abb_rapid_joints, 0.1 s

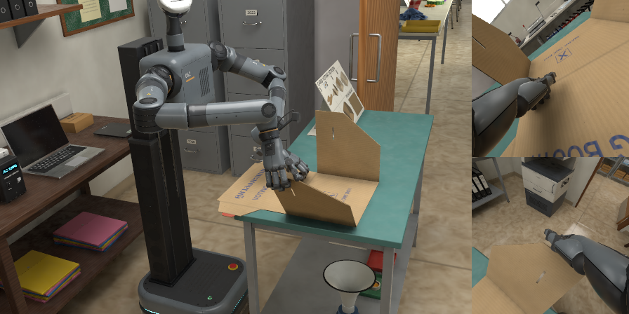R joints 56 77 -54 96 -113 81 -59, 591 -292 215, 25 39 -89, 17 -92 -35, 0, tips 67 95 80, 27 81 105, 6 85 111, -16 79 106. L joints 46 47 -75 110 -163 77 -86, 460 83 2, 3 1 -100, -98 -20 -3, 0, tips 66 -95 79, 27 -81 105, 6 -84 110, -16 -80 106. Torso joints 687. Base. Camera 1084 -1610 937, -41 81 -41, 90 43 -7
T_ROB_R: MoveAbsJ [55.8,76.5,-54.1,96.2,-113.0,80.9,-58.6], vmax, fine, tool0;
T_ROB_R: g_MoveTo 0.0;
T_ROB_R: Set_thumb [66.8,95.0,79.5];
T_ROB_R: Set_index [27.2,81.0,104.8];
T_ROB_R: Set_middle [5.6,85.1,111.2];
T_ROB_R: Set_ring [-15.8,79.0,105.6];
T_ROB_L: MoveAbsJ [46.1,47.5,-75.2,110.3,-162.9,76.9,-85.9], vmax, fine, tool0;
T_ROB_L: g_MoveTo 0.0;
T_ROB_L: Set_thumb [66.4,-94.9,79.1];
T_ROB_L: Set_index [27.2,-81.1,104.6];
T_ROB_L: Set_middle [5.6,-84.4,110.3];
T_ROB_L: Set_ring [-15.8,-79.6,106.0];
Set_torso [687.4];
Set_base [0.0,0.0,0.0];

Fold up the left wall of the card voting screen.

T_ROB_R: MoveAbsJ [59.0,73.5,-52.7,97.8,-111.6,83.8,-56.0], vmax, fine, tool0;
T_ROB_R: Set_thumb [66.9,94.9,79.6];
T_ROB_R: Set_index [27.3,80.5,104.5];
T_ROB_R: Set_middle [5.6,85.0,111.1];
T_ROB_R: Set_ring [-15.8,79.3,106.2];
T_ROB_L: MoveAbsJ [45.7,47.3,-75.3,108.3,-161.2,74.7,-86.9], vmax, fine, tool0;
T_ROB_L: Set_thumb [67.1,-94.4,79.3];
T_ROB_L: Set_index [26.8,-80.9,104.2];
T_ROB_L: Set_middle [5.6,-95.2,116.9];
T_ROB_L: Set_ring [-15.9,-80.1,105.9];
Set_torso [686.6];
